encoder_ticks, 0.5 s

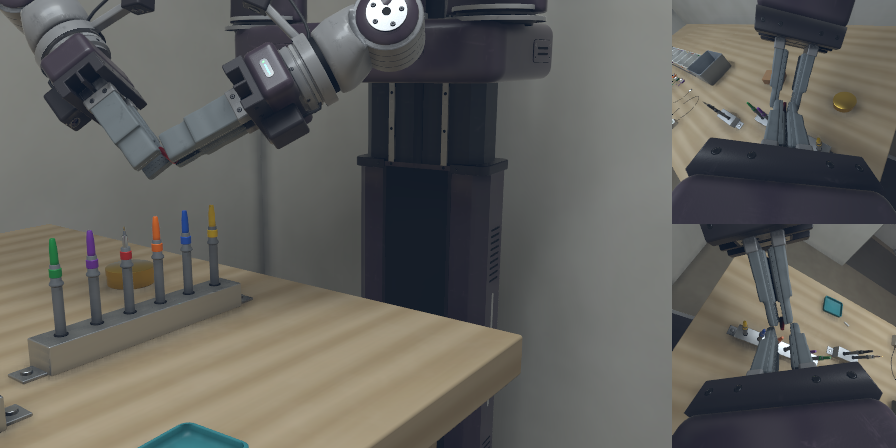R joints -7 51 18 81 72 50 5, 516 32 164, 3 74 -68, 83 35 42, 20. L joints 4 8 87 60 109 51 -3, 501 58 174, 54 -70 -47, -83 -36 -42, 6. Torso joints 804. Camera 982 553 251, -81 -54 -22, -55 83 -1
1967,2630,2249,2968,2870,2614,2108,20,2097,2145,3041,2735,3289,2628,2013,6,804

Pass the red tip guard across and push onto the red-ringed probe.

1966,2625,2249,2973,2868,2615,2112,0,2097,2144,3041,2735,3289,2628,2013,6,804
